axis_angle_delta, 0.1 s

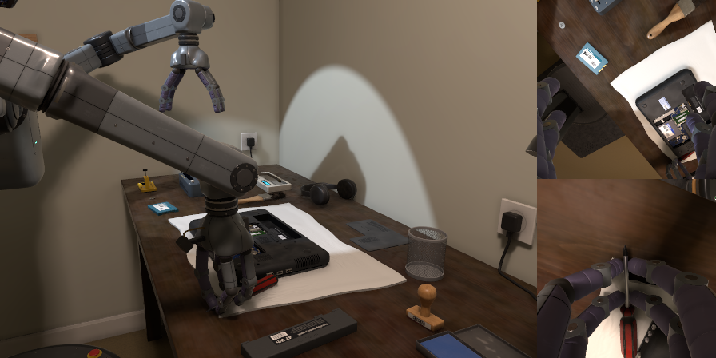R 465 -499 770, 1 0 -100, -34 94 0, 3, tips 22 -11 176, 22 11 177, -22 11 177, -22 -11 177. L 549 81 1093, 0 0 -100, 82 -58 0, 151, tips 22 88 176, 22 -88 176, -22 -88 176, -22 88 176. Camera 263 -1191 1194, 38 89 -25, 92 -39 -1

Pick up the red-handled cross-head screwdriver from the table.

right position: 0.0 -0.1 -0.2; rotation: -0.36 0.93 -0.08 0.2; gripper: 0.0; thumb: 0.0 1.6 -0.6; index: 0.0 -2.1 -1.0; middle: 0.0 -1.9 -0.9; ring: 0.0 2.1 -1.0
left position: 0.0 0.0 0.0
